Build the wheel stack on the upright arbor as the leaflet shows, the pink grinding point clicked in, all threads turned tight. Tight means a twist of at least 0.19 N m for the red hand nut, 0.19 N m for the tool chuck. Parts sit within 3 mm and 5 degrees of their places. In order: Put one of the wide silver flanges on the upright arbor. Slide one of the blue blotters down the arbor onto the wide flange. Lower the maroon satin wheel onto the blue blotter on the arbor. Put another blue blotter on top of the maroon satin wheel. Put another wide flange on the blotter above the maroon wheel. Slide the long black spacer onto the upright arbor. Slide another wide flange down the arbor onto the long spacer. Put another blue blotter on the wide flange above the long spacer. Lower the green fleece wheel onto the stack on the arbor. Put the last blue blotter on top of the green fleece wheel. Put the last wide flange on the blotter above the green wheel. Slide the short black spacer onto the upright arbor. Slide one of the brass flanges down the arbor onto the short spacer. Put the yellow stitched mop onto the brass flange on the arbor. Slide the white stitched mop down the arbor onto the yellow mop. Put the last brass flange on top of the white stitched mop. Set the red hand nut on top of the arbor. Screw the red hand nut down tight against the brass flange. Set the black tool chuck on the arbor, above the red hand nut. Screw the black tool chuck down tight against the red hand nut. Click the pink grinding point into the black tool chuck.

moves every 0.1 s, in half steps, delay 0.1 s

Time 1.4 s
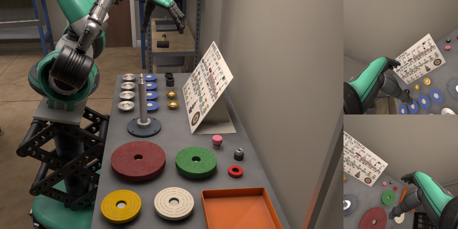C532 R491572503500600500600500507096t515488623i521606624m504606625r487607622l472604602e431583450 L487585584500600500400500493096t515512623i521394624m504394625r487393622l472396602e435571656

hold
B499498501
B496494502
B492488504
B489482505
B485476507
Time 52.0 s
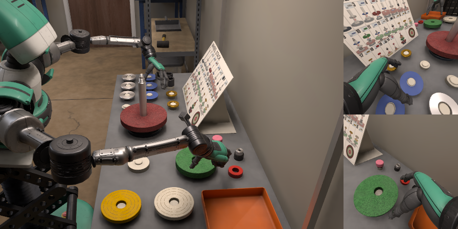C532 R530673458485594532591500541096t515488623i524605624m506606625r490540566l479539560e439618397 L476677612476587457409495542096t515512623i524395625m506394625r490460566l479460559e390622615

hold
hold
hold
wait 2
R499498498
hold
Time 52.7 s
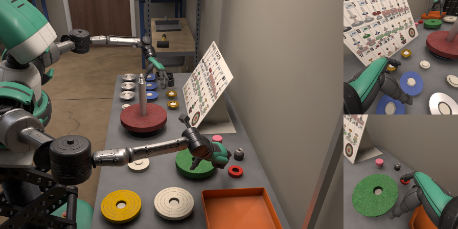C532 R530674458486594531591500541096t515488623i524605624m506606625r490540566l479539560e439619397 L476677612476587458409495542096t515512623i524395625m506394625r490460566l479460559e390622615

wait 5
Lm500501500
Li497499499m500513501
Li494499499m499543488
Li493499499m500558464
Li494497498m500543455
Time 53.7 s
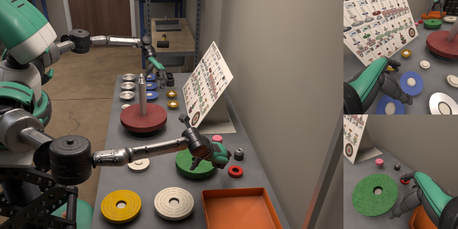C532 R530674458486594531591500541096t515488623i524605624m506606625r490540566l479539560e439619397 L476677612476587458409495542086t515512623i519398625m505425620r490460566l479460559e390622615

Lm501519466
hold
Li500496499m501502493
hold
hold
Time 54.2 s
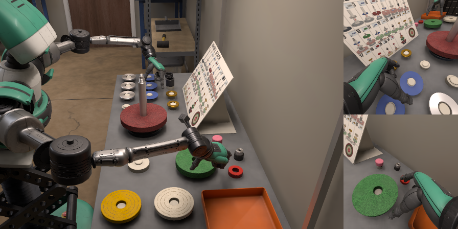C532 R530674458486594531591500541096t515488623i524605624m506606625r490540566l479539560e439619397 L476677612476587458409495542071t515512623i515395624m506457576r490460566l479460559e390622615

R500498500 Lm500500499
hold
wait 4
L493516490
L487534480
L482544473e479506511
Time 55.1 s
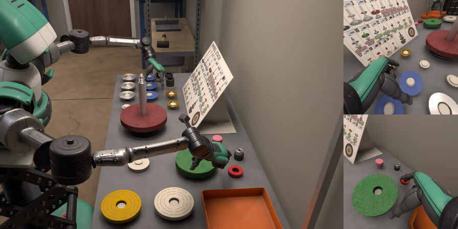C532 R530673458486594531591500541096t515488623i524605624m506606625r490540566l479539560e439619397 L475679611476587458409495542072t515512623i515394624m506457575r490460566l479460559e389622615

L484544472
L486540478
L489534483
L494520492
hold
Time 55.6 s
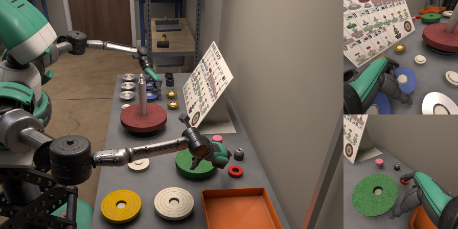C532 R530673458486594531591500541096t515488623i524605624m506606625r490540566l479539560e439619397 L471690605476587457409495542072t515512623i515394624m506457575r490460566l479460559e385625617

hold
Lt500492502i500502501
Lt501486502i500508502
Lt500484501i499511501
Lt500491500i500510501
Lt500492502i500508502m500500498r500500499
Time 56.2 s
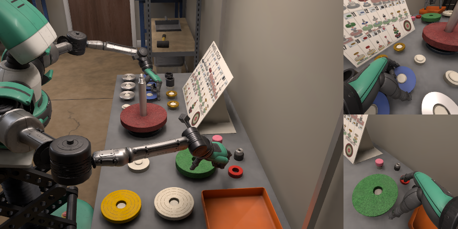C532 R530673458486594531591500541096t515488623i524605624m506606625r490540566l479539560e439619397 L471690605476587457409495542059t515503624i515401626m506457575r490460566l479460559e385625617

Lt500481502i501516503m500500497r500500497l500500498
Lt500470501i501527503m500500497
Li501527502m500500497r500500497l501500497
Lt501469499i501528501m500500497r500500497
Lm500500497r500500497l501499498
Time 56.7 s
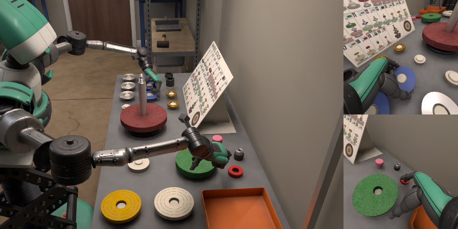C532 R530673458486594531591500541096t515488623i524605624m506606625r490540566l479539560e439619397 L471690605476587457409495542056t515501625i515404627m506457571r490460563l479460556e384625617

Lm500500497r500500497l500500498
Li501526501m500500497r500500497l500500498
hold
Lm500500497r500499497l500499498
hold
L499498498
L499484498m500499498r499499499l500499499
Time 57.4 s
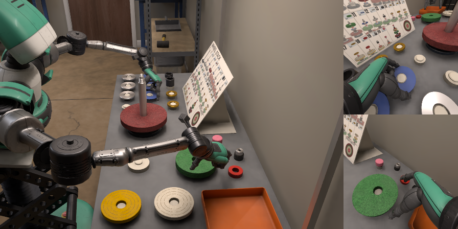C532 R530673458486594531591500541096t515488623i524605624m506606625r490540566l479539560e439619397 L471690605476587457409495542055t515501625i516405627m506456565r490459557l479459552e384625617

L500466500
L500440500
L499418498r500499499l500500499
L498406492e488464506
L498402479500502500500
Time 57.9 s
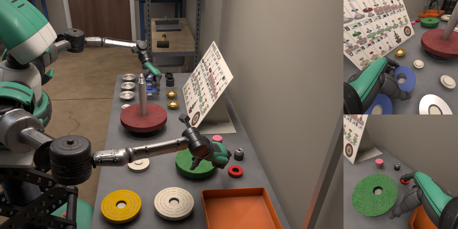C532 R530673458486594531591500541096t515488623i524605624m506606625r490540566l479539560e439619397 L471679605476587458409495542055t515501625i516405627m506455563r490458556l478458551e382622619

L498404461
L497410441
L497418425
L496424414
L498428409e501470497
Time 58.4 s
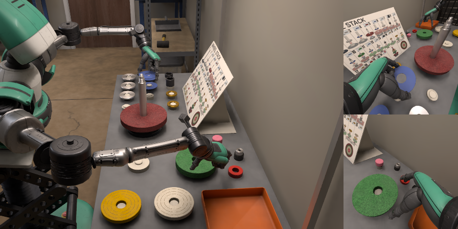C532 R530673458486594531591500541096t515488623i524605624m506606625r490540566l479539560e439619397 L471655593476587458410495542055t515501625i516405627m506455563r490458556l478458551e378614620

L497432407
L496434405
L495436406
L496434405t503470499i500526501r500499500
L496432405
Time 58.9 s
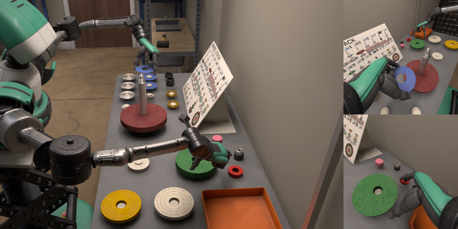C532 R530674458486594531591500541096t515488623i524605624m506606625r490540566l479539560e439619397 L470637569476587458410495543055t515501625i516405627m506455563r490458556l478458551e379608619

L496434405e528464481
L496440405e529462478
L496464412e526470480
L497494425t500470500e521482485
L500518455
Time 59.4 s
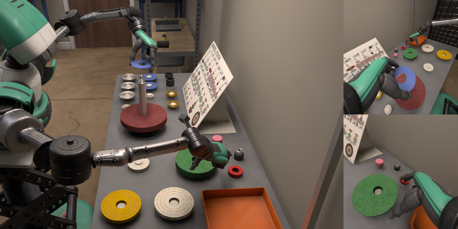C532 R530674458486594531591500541096t515488623i524605624m506606625r490540566l479539560e439619397 L469623544475587458410495543055t517500625i514405626m506455563r490457556l478458551e386599614

L498534483
L498536501
L499526503
L500514500
hold
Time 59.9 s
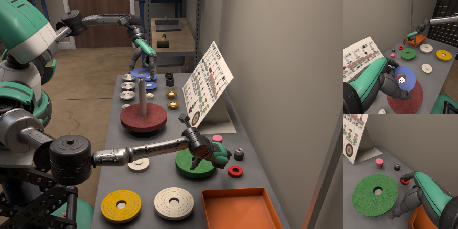C532 R530673458486594531591500541096t515488623i524605624m506606625r490540566l479539560e439619397 L469630538475587458410495543055t516500625i514405626m506455563r490457556l478458551e388601614

Lt500470499
hold
hold
L499512503
L497526504
L496534502
